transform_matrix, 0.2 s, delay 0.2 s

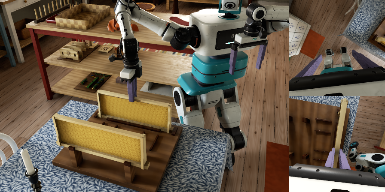R 191 -537 174, -1 -1 -100, -77 63 1, 17. L 303 -35 284, 0 0 -100, 0 -100 0, 128. Base. Camera 1254 -806 909, -80 24 -55, 31 95 -3
right matrix: -0.633 -0.774 -0.014 0.191 -0.774 0.633 -0.007 -0.537 0.014 0.007 -1.000 0.174; gripper: 0.017
left matrix: 1.000 0.001 0.000 0.303 0.001 -1.000 0.000 -0.035 0.000 0.000 -1.000 0.284; gripper: 0.128
base: 0.000 0.000 0.000

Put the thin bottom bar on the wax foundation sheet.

right matrix: -0.633 -0.774 -0.009 0.191 -0.774 0.633 0.005 -0.538 0.002 0.010 -1.000 0.165; gripper: 0.000
left matrix: 1.000 0.000 0.000 0.303 0.000 -1.000 0.000 -0.036 0.000 0.000 -1.000 0.284
